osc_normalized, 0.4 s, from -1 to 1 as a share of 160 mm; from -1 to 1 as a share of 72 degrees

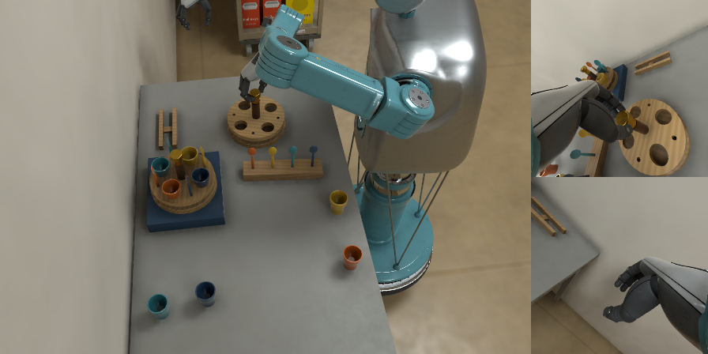R 673 -256 137, -1 0 -100, 95 32 -1, 44, tips 15 17 125, 21 76 126, 5 76 125. L 447 33 141, 0 0 -100, -67 -74 0, 25, tips 15 -27 124, 21 -68 125, 4 -67 124. Base. Camera 273 1056 1170, 9 -58 -81, -99 -12 -2

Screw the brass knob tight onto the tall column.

[0.000, 0.000, 0.000, 0.000, 0.000, 0.000, 0.07, 0.000, 0.000, 0.000, 0.000, 0.000, 0.000, 0.000, 0.000, 0.000, 0.006, 0.000, -0.008, -0.001, 0.007, -0.216, 0.80, 0.000, -0.017, -0.001, 0.001, 0.017, -0.002, 0.000, 0.007, 0.000, 0.000, 0.000, 0.000]
